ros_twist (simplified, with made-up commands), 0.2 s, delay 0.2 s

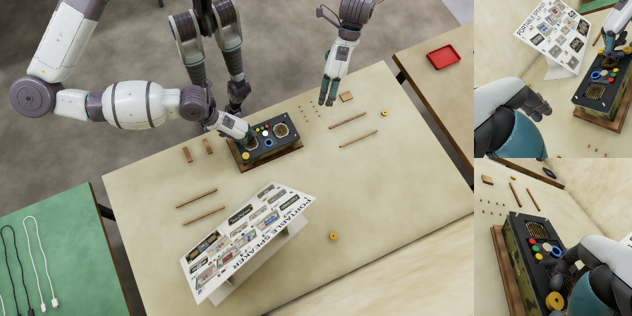R 457 -95 72, 4 4 -100, 71 70 6, 12, tips 18 35 133, 33 80 135, 9 55 90. L 445 243 192, 1 1 -100, -81 58 0, 119, tips 21 14 152, 29 -129 154, 6 -130 155. Base. Camera 861 -262 1185, -29 12 -95, 41 91 -1

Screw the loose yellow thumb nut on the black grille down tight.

right_twist: {linear: {x: 0.000, y: 0.000, z: 0.000}, angular: {x: 0.00, y: 0.00, z: 0.00}}
right_gripper: {position: 0.000}
right_thumb: {thumb_x: 0.019, thumb_y: 0.022, thumb_z: -0.005}
right_index: {index_x: -0.012, index_y: -0.020, index_z: -0.006}
right_middle: {middle_x: 0.000, middle_y: 0.000, middle_z: 0.000}
left_twist: {linear: {x: 0.000, y: 0.000, z: 0.000}, angular: {x: 0.00, y: 0.00, z: 0.00}}
left_gripper: {position: 0.119}
left_thumb: {thumb_x: 0.000, thumb_y: 0.000, thumb_z: 0.000}
left_index: {index_x: 0.000, index_y: 0.000, index_z: 0.000}
left_middle: {middle_x: 0.000, middle_y: 0.000, middle_z: 0.000}
cmd_vel: {linear: {x: 0.000, y: 0.000}, angular: {z: 0.00}}
